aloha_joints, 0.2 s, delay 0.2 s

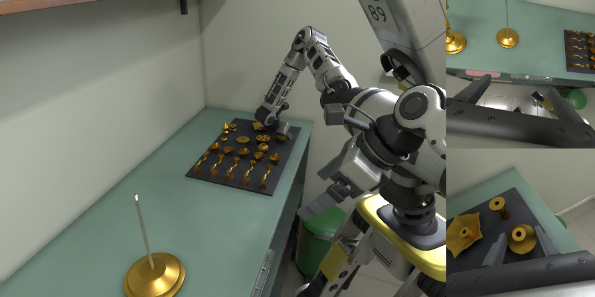R joints 36 116 -98 113 65 -70 -18, -13 -609 40, -62 -36 -70, -50 86 0, 53. L joints 115 46 -76 137 -80 74 -132, 313 46 327, 37 -44 -82, -76 -65 -1, 110. Torso joints 416. Base. Camera 593 381 665, -27 -81 -52, -94 34 -3
[2.002, 0.796, -1.322, 2.392, -1.403, 1.288, -2.298, 1.00, 0.627, 2.025, -1.717, 1.967, 1.132, -1.220, -0.306, 0.48, 0.416, 0.000, 0.000, 0.000]

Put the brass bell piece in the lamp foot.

[1.999, 0.799, -1.325, 2.395, -1.408, 1.286, -2.298, 1.00, 0.664, 2.080, -1.526, 2.154, 1.055, -1.419, -0.406, 0.39, 0.417, 0.000, 0.000, 0.000]
